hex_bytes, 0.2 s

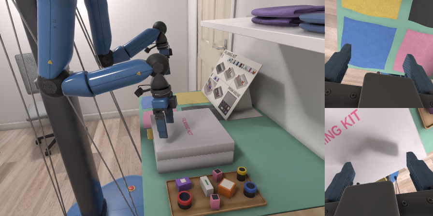R -9 382 647, 8 100 -2, -24 0 -97, 94. L 2 315 1169, 10 99 1, 12 0 -99, 94. Base. Camera 517, -3 43 90, 100 6 0

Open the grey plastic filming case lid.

6EC75380183989D683009800800800800800800000800800800
